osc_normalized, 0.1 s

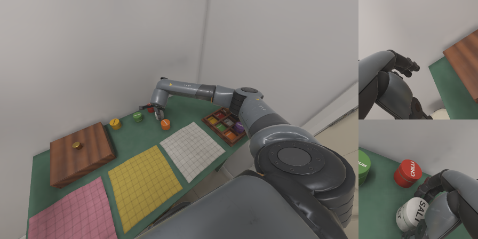R 646 -149 839, 0 0 -100, 97 -26 0, 63, tips 17 7 123, 27 86 125, 6 86 125, -13 40 66. L 420 438 1059, 0 -1 -100, -96 -26 0, 96, tips 17 13 122, 29 -106 123, 6 -107 125, -18 -107 121. Base. Head -26 49. Camera 121 -34 1378, 59 -29 -75, -44 -90 0

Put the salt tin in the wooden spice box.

[0.000, 0.000, 0.000, 0.000, 0.000, 0.000, -0.17, -0.001, 0.043, 0.000, -0.002, -0.030, 0.000, 0.000, -0.039, 0.000, 0.000, 0.000, 0.000, 0.000, 0.000, 0.000, 0.000, 0.000, 0.000, -1.00, 0.000, 0.000, 0.000, 0.000, 0.000, 0.000, 0.000, 0.000, 0.000, 0.000, 0.000, 0.000, 0.000, 0.000, 0.000, 0.000, 0.000]
